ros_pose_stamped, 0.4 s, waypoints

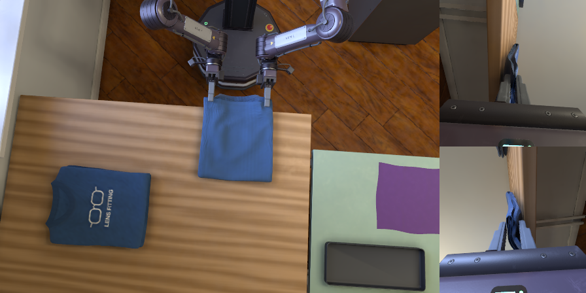R 543 -102 824, 100 0 -7, -7 0 -100, 22. L 547 116 825, 100 0 -7, 7 0 100, 7. Base. Camera 907 -52 2074, -14 0 -99, -7 100 1
right_pose: {position: {x: 0.5428, y: -0.1017, z: 0.8241}, orientation: {x: -0.517, y: 0.516, z: -0.481, w: 0.485}}
right_gripper: {position: 0.0222}
left_pose: {position: {x: 0.5472, y: 0.1165, z: 0.8251}, orientation: {x: 0.518, y: 0.518, z: 0.481, w: 0.482}}
left_gripper: {position: 0.0074}
base: {forward: 0.0000, left: 0.0000, turn_left: 0.000}

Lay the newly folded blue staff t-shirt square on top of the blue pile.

right_pose: {position: {x: 0.5434, y: -0.1016, z: 0.8246}, orientation: {x: -0.518, y: 0.516, z: -0.481, w: 0.484}}
right_gripper: {position: 0.0003}
left_pose: {position: {x: 0.5470, y: 0.1171, z: 0.8242}, orientation: {x: 0.516, y: 0.518, z: 0.485, w: 0.480}}
left_gripper: {position: 0.0004}
base: {forward: 0.0006, left: 0.0000, turn_left: 0.000}
